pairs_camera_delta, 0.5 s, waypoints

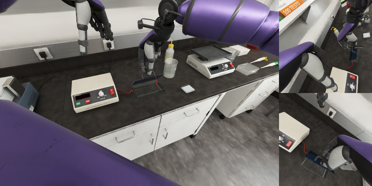R 47 -135 698, 1 86 51, -37 -47 80, 15, tips 26 60 218, 42 101 219, 11 101 219, -16 71 106, -37 70 95. L -206 -250 564, 0 72 69, -40 63 -66, 168, tips 26 19 216, 37 -183 218, 7 -183 219, -22 -184 213, -49 -181 180. Camera 538, -1 -72 -69

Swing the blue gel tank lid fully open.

R: position x=-22 y=-46 z=+37 rotation rx=+0.4 ry=+0.7 rz=+0.0 grip=+1 thumb thumb_x=+1 thumb_y=+1 thumb_z=-1 index index_x=+0 index_y=+1 index_z=+0 middle middle_x=+0 middle_y=+1 middle_z=+0 ring ring_x=+0 ring_y=+0 ring_z=+0 little little_x=+1 little_y=+0 little_z=+0 | L: position x=+0 y=+0 z=+0 rotation rx=-0.1 ry=+0.2 rz=-0.1
